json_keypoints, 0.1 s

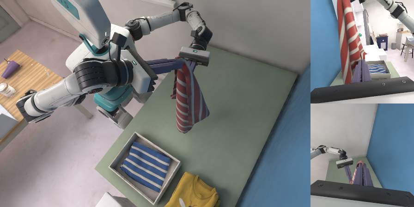R 532 -24 576, 33 80 -50, 93 -38 0, 2. L 494 45 352, 16 -97 -20, -99 -16 0, 2. Base. Camera 770 -321 1004, -43 30 -85, 80 57 -20
{"right": {"points": [493.0, -120.9, 636.0, 522.3, -20.3, 576.4, 542.6, -28.6, 576.4]}, "left": {"points": [474.8, 161.0, 376.4, 483.3, 43.2, 352.0, 505.0, 46.9, 352.0]}, "base": [0.0, 0.0, 0.000]}

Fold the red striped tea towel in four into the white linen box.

{"right": {"points": [493.0, -121.0, 636.0, 523.0, -20.6, 576.5, 541.5, -28.2, 576.5]}, "left": {"points": [474.8, 161.0, 376.5, 484.2, 43.4, 352.1, 503.9, 46.7, 352.1]}, "base": [-0.2, -0.1, 0.000]}
